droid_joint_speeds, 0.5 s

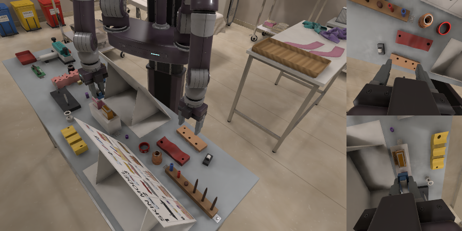R joints -19 24 29 101 -1 27 -46, 403 -73 1055, -1 -1 -100, 91 -41 -1, 25. L joints 24 33 21 107 1 19 -42, 388 333 1024, 0 0 -100, -29 -96 0, 66. Torso joints 872. Base. Camera 934 456 1611, -68 -24 -69, -38 92 6

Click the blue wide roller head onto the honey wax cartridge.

[-0.15, 0.23, -0.05, -0.25, 0.00, 0.06, 0.15, 0.99, 0.00, 0.00, 0.00, 0.00, 0.00, 0.00, 0.00, 0.30, 0.000, 0.000, 0.000, 0.000]
